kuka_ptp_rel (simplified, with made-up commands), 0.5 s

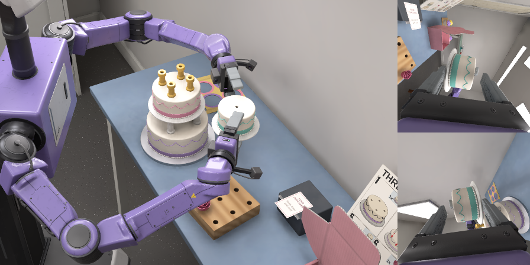R joints 68 47 124 83 126 58 9, 627 -101 335, 25 96 -9, 0 -10 -100, 83. L joints 75 43 113 88 130 41 17, 624 32 335, 30 -95 -9, 1 -10 100, 83. Torso joints 667. Base. Camera 594 -1313 1474, -4 72 -69, 100 6 1

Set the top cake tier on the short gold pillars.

R: PTP_REL {A1 13.67, A2 2.56, A3 -12.19, A4 18.26, A5 -18.17, A6 -13.99, A7 35.24}
R: GRIP(82.9)
L: PTP_REL {A1 7.68, A2 9.88, A3 -2.39, A4 5.18, A5 -4.38, A6 15.61, A7 -2.08}
L: GRIP(82.7)
